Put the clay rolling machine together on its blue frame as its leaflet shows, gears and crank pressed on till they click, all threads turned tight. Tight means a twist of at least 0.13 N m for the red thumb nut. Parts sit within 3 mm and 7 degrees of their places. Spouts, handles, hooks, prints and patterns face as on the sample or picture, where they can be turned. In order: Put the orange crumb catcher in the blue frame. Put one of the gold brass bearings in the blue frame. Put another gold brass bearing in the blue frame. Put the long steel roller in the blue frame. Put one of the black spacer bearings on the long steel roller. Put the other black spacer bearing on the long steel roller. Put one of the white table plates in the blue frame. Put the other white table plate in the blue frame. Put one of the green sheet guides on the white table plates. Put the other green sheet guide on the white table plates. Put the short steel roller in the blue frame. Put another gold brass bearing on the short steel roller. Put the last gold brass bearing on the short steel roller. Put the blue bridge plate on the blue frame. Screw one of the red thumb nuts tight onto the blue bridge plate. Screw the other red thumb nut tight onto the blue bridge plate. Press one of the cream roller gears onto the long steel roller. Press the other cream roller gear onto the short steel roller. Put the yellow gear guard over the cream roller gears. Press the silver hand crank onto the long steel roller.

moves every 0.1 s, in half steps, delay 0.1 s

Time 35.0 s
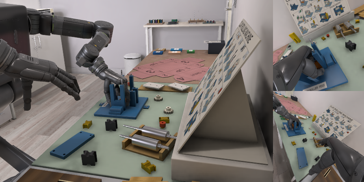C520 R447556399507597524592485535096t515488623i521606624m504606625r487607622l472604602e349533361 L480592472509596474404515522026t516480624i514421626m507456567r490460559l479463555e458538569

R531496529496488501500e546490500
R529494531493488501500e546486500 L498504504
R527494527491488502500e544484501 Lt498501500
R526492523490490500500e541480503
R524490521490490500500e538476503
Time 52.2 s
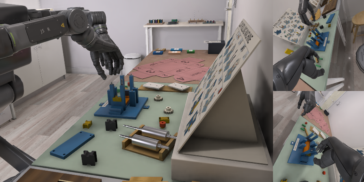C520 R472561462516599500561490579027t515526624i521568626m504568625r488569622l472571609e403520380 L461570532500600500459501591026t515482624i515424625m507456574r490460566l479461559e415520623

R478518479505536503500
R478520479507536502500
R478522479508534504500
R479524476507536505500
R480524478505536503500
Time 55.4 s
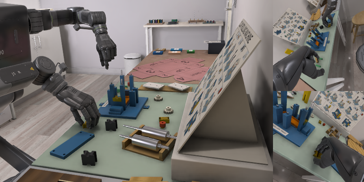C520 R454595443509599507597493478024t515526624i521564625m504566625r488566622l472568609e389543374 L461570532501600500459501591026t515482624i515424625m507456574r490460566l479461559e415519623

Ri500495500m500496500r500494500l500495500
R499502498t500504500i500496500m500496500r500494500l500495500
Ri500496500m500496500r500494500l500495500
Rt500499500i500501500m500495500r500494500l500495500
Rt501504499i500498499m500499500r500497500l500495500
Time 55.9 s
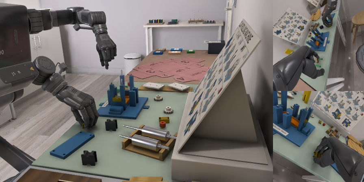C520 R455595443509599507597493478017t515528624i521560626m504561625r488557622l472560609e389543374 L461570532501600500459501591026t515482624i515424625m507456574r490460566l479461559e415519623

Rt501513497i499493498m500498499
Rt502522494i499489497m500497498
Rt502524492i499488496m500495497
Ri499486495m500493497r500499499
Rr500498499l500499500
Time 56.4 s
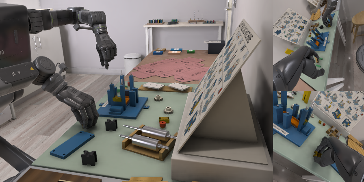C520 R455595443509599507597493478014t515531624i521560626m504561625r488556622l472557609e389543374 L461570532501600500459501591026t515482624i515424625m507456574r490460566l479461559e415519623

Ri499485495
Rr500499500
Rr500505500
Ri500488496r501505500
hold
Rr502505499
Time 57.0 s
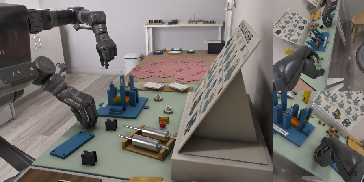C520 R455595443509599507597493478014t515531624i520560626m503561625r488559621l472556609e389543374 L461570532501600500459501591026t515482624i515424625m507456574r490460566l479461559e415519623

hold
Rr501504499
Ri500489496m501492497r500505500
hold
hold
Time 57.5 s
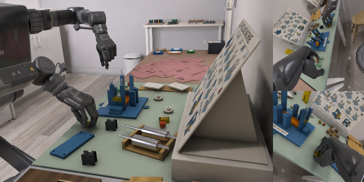C520 R455595443509599507597493478014t515531624i521560626m504561625r489565620l472556609e389543374 L461570532501600500459501591026t515482624i515424625m507456574r490460566l479461559e415519623

hold
R499494498
R499486498
R499472498
R500456500
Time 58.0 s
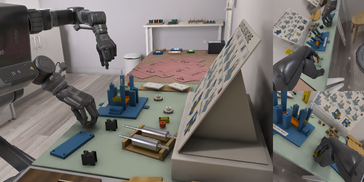C520 R455594443509599507597493478014t515532624i521560626m504562625r489567621l472556609e390541374 L461570532500600500459501591026t515482624i515424625m507456574r490460566l479461559e415520623

R502436506500496500500
R507422515500488500500e516456498
R515426526500476500500e521454501
R523438535500468500500e523462507
R526448543500464500500
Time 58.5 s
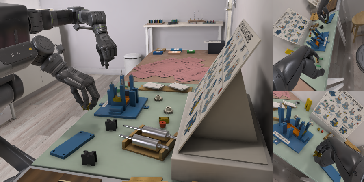C520 R457577447508599508599493491014t515532624i521560626m504562625r489567621l472556609e394532374 L461570532500600500459501591026t515482624i515424625m507456574r490460566l479461559e415520623

R527456545500464500500
R526464543502462499500
R526466543502462499500
R525472541500464500500
R525474541500464500500
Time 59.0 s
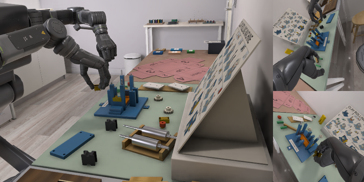C520 R465566460504599510596493526014t515532624i521560626m504562625r489567621l472556609e402526379 L461570532501600500459501591026t515482624i515424625m507456574r490460566l479461559e415519623

R526474543502462499500
R526474543502462499500
R525476541502464499500e532484531
R525476544500464500500
R525476541499462498500
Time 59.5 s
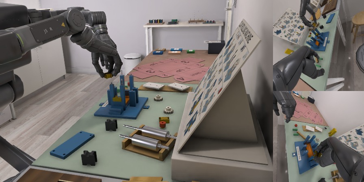C520 R472560472500599511582493557014t515532624i521560626m504562625r489567621l472556609e411523388 L461570532500600500459501591026t515482624i515424625m507456574r490460566l479461559e415519623

R526478543502462499500
R526480543502462499500
R523484543500462500500
R523488543499464498500
R526492543500464497500
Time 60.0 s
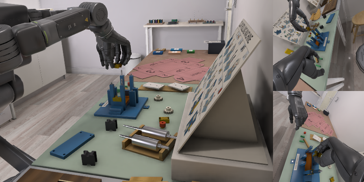C520 R480555484496599511556493583014t515532624i521560626m504562625r489567621l472556609e421523402 L461570532500600500459501591026t515482624i515424625m507456574r490460566l479461559e415519623

R526500543502464499500
R524514540500466500500
R517532528500474497500
R508548517500484497500
R502546506
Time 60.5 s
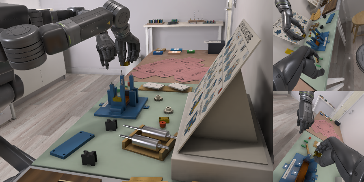C520 R486560495494599510530493595014t515532624i521560626m504562625r489567621l472556609e427528417 L461570533500600500459501591026t515482624i515424625m507456574r490460566l479461559e415519623

R498534501e501512504
R498518497
R498504497500500500500
hold
hold
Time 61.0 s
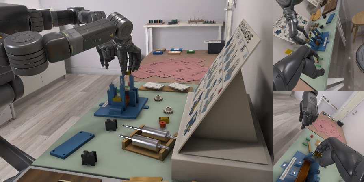C520 R486567495494599509528493596014t515532624i521560626m504562625r489567621l472556609e426530417 L461570532501600500459501591026t515482624i515424625m507456574r490460566l479461559e415519623

R497498500503504500500
R497500500506506501500
R498502497
R496504498503502500500
R497506500500502500500
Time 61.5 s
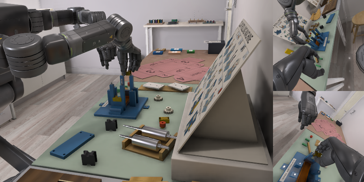C520 R486568495493599512531490595014t515532624i521560626m504562625r489567621l472556609e426532416 L461570532500600500459501591026t515482624i515424625m507456574r490460566l479461559e415519623

R497506500
hold
hold
hold
R499508498
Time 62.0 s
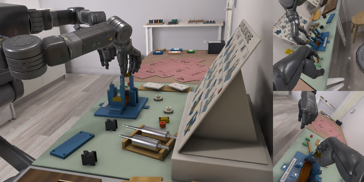C520 R486569495493599512532491594014t515532624i521560626m504562625r489567621l472556609e426532416 L461570532500600500459501591026t515482624i515424625m507456574r490460566l479461559e415519623

R499522498
R497534500
R497538500
R497538500
R497536500
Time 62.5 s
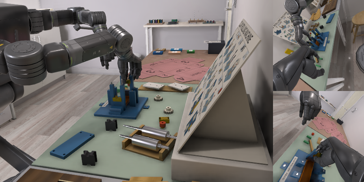C520 R486578495493599512532491594014t515532624i521560626m504562625r489567621l472556609e425538416 L461570532500600500459501591026t515482624i515424625m507456574r490460566l479461559e415519623

R499526498
R497518500
R497510500
R497506500
R499502498
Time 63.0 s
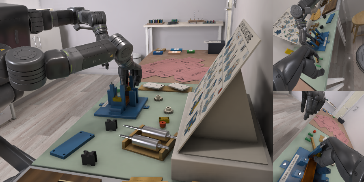C520 R486584495493599512532491594014t515532624i521560626m504562625r489567621l472556609e424541417 L461570532501600500459501591026t515482624i515424625m507456574r490460566l479461559e415519623

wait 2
R497500500t501511497i500494498m500496498r499503501 L499498498
Rt500501500i500500501m500499500r500501500
Rt500499500i500501500m500501500l500501500
Rt500499500i500502500m500502500r501501500l500502500
Rt500498500i500502499m500502500r500502500l500503500
Rt500498500i500503500m500503500r500503500l500504500
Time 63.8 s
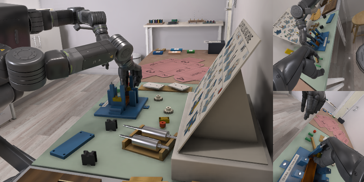C520 R486584495493599512532491594019t515529624i522563626m504564625r489569621l472558609e424541417 L461570532500600500459501591026t515482624i515424625m507456574r490460566l479461559e415520623

Rt500495500i500507500m500505500r499505500l500509500
Ri499505500r499503501l500510500
Rt500498500i499503499r499501501l500509500
Rr499498500
Rr499497500
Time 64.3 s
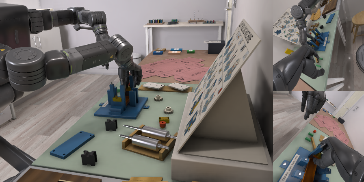C520 R486584496493599512532491594028t515525624i521568625m504569626r488572622l472569609e424541417 L461570532501600500459501591026t515482624i515424625m507456574r490460566l479461559e415519623

Rr500496500l501501500
hold
Rr500499500
hold
R499490498 L497492500
R499478498 L497480500
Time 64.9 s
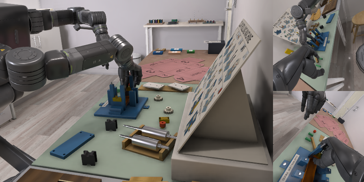C520 R486584495493599512532491594028t515525624i521568625m504569626r488569622l473570609e424541417 L461570532500600500459501591026t515482624i515424625m507456574r490460566l479461559e415519623

R496462498e503478495 L498464497
R496452498e505472493 L498450497
R499448498e506472498 L499442498
R499448498e506472501 L499440498
R497444500e506470501 L497448500
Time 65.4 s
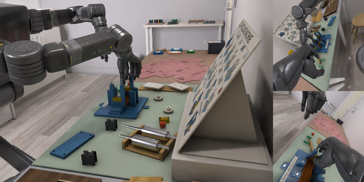C520 R486573495494599512532491594028t515525624i521568625m504569626r488569622l473570609e426534416 L461558532501600499459501591026t515482624i515424625m507456574r490460566l479461559e416518623

R497438500e506468501 L497462500
R499434498e504466502 L498476497
R497430500e504466505 L498488497
R497438500e504468505
R496454498
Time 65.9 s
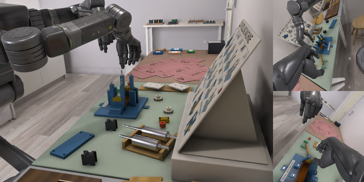C520 R486556495494599512532491594028t515525624i521568625m504569626r488569622l473570609e427525416 L461551532501600500459501591026t515482624i515424625m507456574r490460566l479461559e417517622

R499472498
R499486498
hold
hold
B500501497
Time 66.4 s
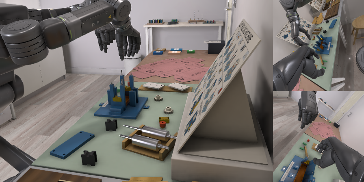C520 R486551495493599512532491594028t515525624i521568625m504569626r488569622l473570609e427523416 L461551532500600500459501591026t515482624i515424625m507456574r490460566l479461559e417517622

B502503490
R497498500 B504505479
B506508467
B508511456
B511514448
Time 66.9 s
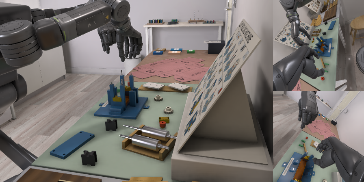C520 R488551485495599512541491591028t515525624i521568625m504569626r488569622l473570609e422523412 L467551524501600499468501595026t515482624i515424625m507456574r490460566l479461559e432517618

B512516440
B513517433
B514518428
B515518425
B516519423
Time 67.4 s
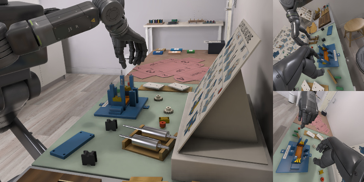C520 R491551457498599513563491578028t515525624i521568625m504569626r488569622l473570609e408523404 L480551501500600499493501600026t515482624i515424625m507456574r490460566l479461559e470517600

B516519422
B515519424
B514518429
L496496501 B513517433
B512515439
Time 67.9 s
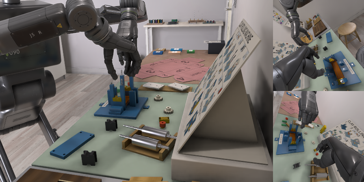C520 R485551427502599514582491557028t515525624i521568625m504569626r488569622l473570609e390523399 L487551472500600499522501598026t515482624i515424625m507456574r490460566l479461559e505517570

B510513448
B508511458
B506508467
B504505478
B502503490
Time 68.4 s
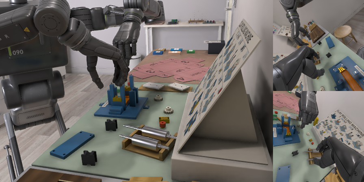C520 R478551412504599513589491544028t515525624i521568625m504569626r488569622l473570609e380523398 L487551456500600499536501593026t515482624i515424625m507456574r490460566l479461559e519517551

hold
hold
hold
hold
hold
Lt500502501i500497501m500500502
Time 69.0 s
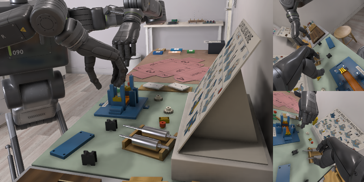C520 R478551412504599513589491544028t515525624i521568625m504569626r488569622l473570609e380523398 L487551455500600499536501593026t515482624i515424625m507456574r490460566l479461559e520517550

Lt500509502i502489502m499498516
Lt500520501i504480501m498485537
Lt500525499i507476499m499453547
Lt500521497i506483497m501442533
Li505490498m502458515
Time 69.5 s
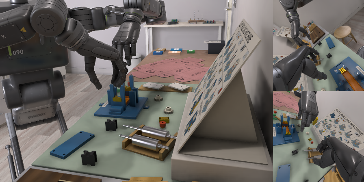C520 R478551412504599513589491544028t515525624i521568625m504569626r488569622l473570609e380523398 L487551455500600499536501593084t515507624i521399625m505417624r490460566l479461559e520517550

Li502495499m501477501
hold
Lm500495499
hold
hold
L501492494t500489502i500506501m500506500
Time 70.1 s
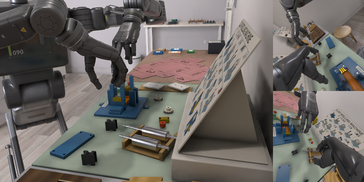C520 R478551412504599513589491544028t515525624i521568625m504569626r488569622l473570609e380523398 L487551455500600499536501593096t515512623i523395625m506394625r490460566l479461559e520517550

L506492485497502500500t500483502i500512501m500511500
L516506472494504502500t500484501m500512500
L523522459490506503500t500489500i501506499m500512500
L529534449490506503500t500490500i501507499m500512500
L531540445487508503500t500488500i500510500m500512500
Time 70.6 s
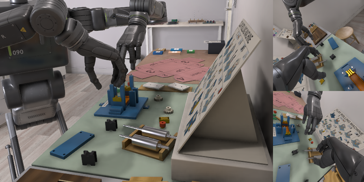C520 R478551412504599513589491544028t515525624i521568625m504569626r488569622l473570609e380523398 L492555446498600493540507591067t515492625i524409626m506411625r490460566l479461559e521518545

L534546443487508503500t500493500i500510500m500512500
L535548442487508503500i500511500m500505500
L534548440487508503500t500498500i500504500m500505500
L534548440485506504500t500498500i500505500m500504500
L533548441485506504500t500501500i500502500m500501500e504520453
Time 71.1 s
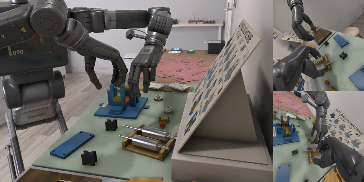C520 R478551412504599513589491544028t515525624i521568625m504569626r488569622l473570609e380523398 L503569429493598482546519587046t515484625i524422626m506423625r490460566l479461559e523523535

L531546445487508503500t500495499i500506499m500503499r500500499
L527542451488508501500t500498500i500501500m500501500r501500500
L523538459491506502500t500494499i500503499m500503499
L516530472493502501500t500501500i500499500m500500501r500500501
L506522485t500501500i500499500
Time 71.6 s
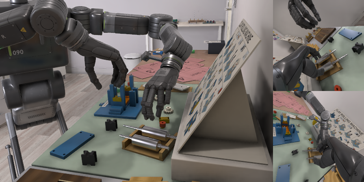C520 R478551412504599513589491544028t515525624i521568625m504569626r488569622l473570609e380523398 L510581416489596473550528582038t515480624i524427625m506426625r491460566l479461559e523530524

L501510494497500500500
hold
hold
hold
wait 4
L498508501
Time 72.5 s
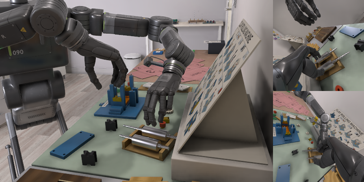C520 R478551412504599513589491544028t515525624i521568625m504569626r488569622l473570609e380523398 L510582415489595472550529581042t515481624i524425625m506425626r490460566l479461559e523531523

L498522501502502499500
L497530502
L498530501
L498528501
L496522501
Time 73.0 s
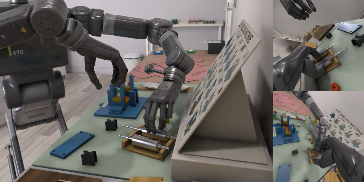C520 R478551412504599513589491544028t515525624i521568625m504569626r488569622l473570609e380523398 L511590416489596473551529581042t515481624i524425625m506425626r490460566l479461559e522535522

L496512501
hold
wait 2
Lt500495500i500505500m500506499
hold
Li500505500m500506500
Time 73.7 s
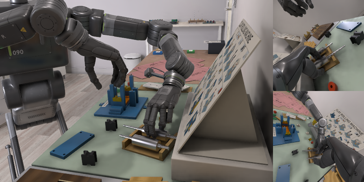C520 R478551412504599513589491544028t515525624i521568625m504569626r488569622l473570609e380523398 L510592416489596473551529581034t515478624i524428625m506429625r490460566l479461559e522536522

Lt500496500i500505500m500505500
Li500505500m500505500
Lt500496500i500505500m500501500
Lt500499500i500501500m500501500
Lt501484496i499508498m500508497r500500498l500500499
Lt503469488i498515494m500516493r500500497l501500497
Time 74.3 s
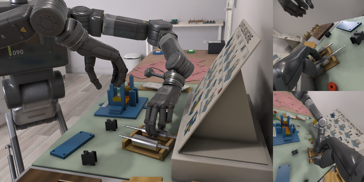C520 R478551412504599513589491544028t515525624i521568625m504569626r488569622l473570609e380523398 L510592416489596473551529581028t515475625i524433626m506433626r490460566l479461559e522536522

Lt505459481i497521492m499520490
Lt505461482r500500497l501499497
Lt505461482i497522493m499521491r500500497l501500497
Li497522492
Lr500500497l500500498
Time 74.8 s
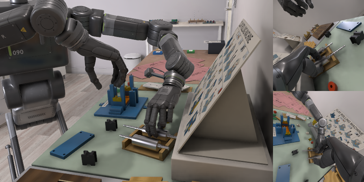C520 R478551412504599513589491544028t515525624i521568625m504569626r488569622l473570609e380523398 L510592416489596473551529581023t515472624i524434625m507434625r490460562l479461555e522536522

hold
Lm497521490l501501500
hold
hold
hold
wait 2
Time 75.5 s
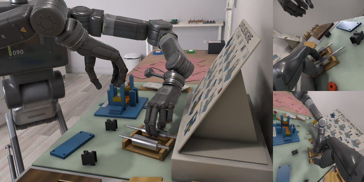C520 R478551412504599513589491544028t515525624i521568625m504569626r488569622l473570609e380523398 L510592416489596473551529581023t515472624i524434625m506434625r490460560l480462554e522536522

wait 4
L498490501
L498484501
L497472500e503484500
L497464500
L497456500
L497456502
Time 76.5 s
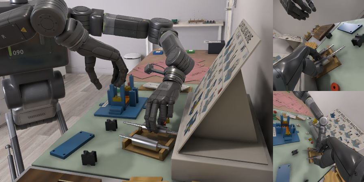C520 R478551412504599513589491544028t515525624i521568625m504569626r488569622l473570609e380523398 L511587416489596473551528581023t515473624i524434625m506434625r490460560l480462554e523532522

L498456501
L498456501
L496446501
L496436501
L497422500e503472500
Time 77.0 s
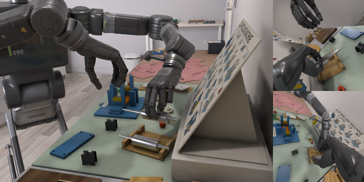C520 R478551412504599513589491544028t515525624i521568625m504569626r488569622l473570609e380523398 L510574416489596473551529581023t515473624i524434625m506434625r490460560l480462554e523528524

L498414501e503468500
L497416502e502472499
L497426502e500478497
L497442500e500484497
L497462500e501490494
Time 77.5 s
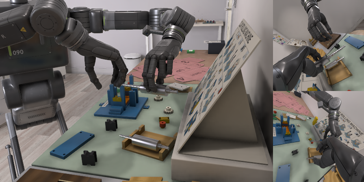C520 R478551412504599513589491544028t515525624i521568625m504569626r488569622l473570609e380523398 L510554416489596473551529581023t515473624i524434625m506434625r490460560l480462554e524521524

L497478500
hold
hold
hold
hold
hold
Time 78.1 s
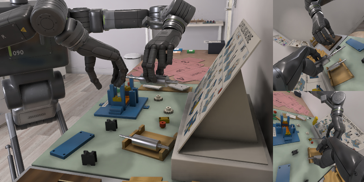C520 R478551412504599513589491544028t515525624i521568625m504569626r488569622l473570609e380523398 L510551416489596473551529581023t515473624i524434625m506434625r490460560l480462554e524520523

hold
L497498502
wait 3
B500500503
B498499510
B496499521
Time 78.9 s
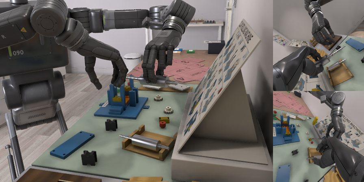C520 R479551412504599513589491544028t515525624i521568625m504569626r488569622l473570609e381523398 L511551416489596473551528581023t515473624i524434625m506434625r490460560l480462554e524520525

B494498533
B492497544
B491496553
B489496560
B488496566
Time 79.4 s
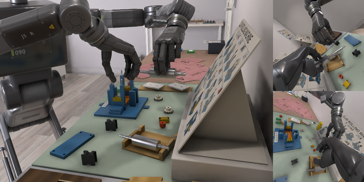C520 R489551431502599513581491558028t515525624i521568625m504569626r488569622l473570609e397523402 L520551440494596472537529588023t515473624i524434625m506434625r490460560l480462554e515520552

B488495571
B487494576
B486494577
L496494498 B486495578
B487495576
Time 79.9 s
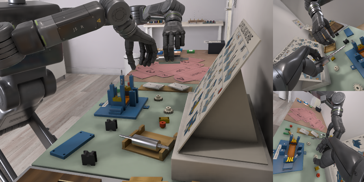C520 R501551466498599513562491578028t515525624i521568625m504569626r488569622l473570609e420523414 L528551484502596471511529595023t515473624i524434625m506434625r490460560l480462554e491520591

B488495572
B489495567
B489496561
B491496552
B492497543
